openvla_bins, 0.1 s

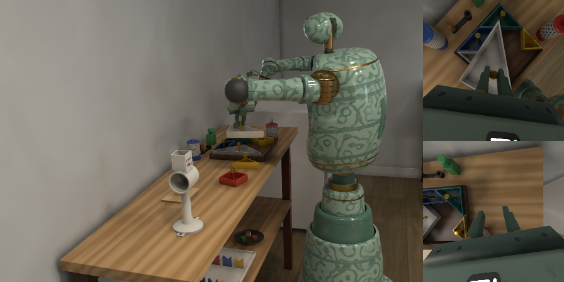R 220 -189 2406, -34 87 36, 21 -30 93, 40. L 129 -81 2090, 0 74 67, 98 -12 13, 17. Base. Camera 709, -7 -95 -29

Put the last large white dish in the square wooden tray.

128 128 128 128 128 128 92 138 128 135 130 151 135 0 128 128 128
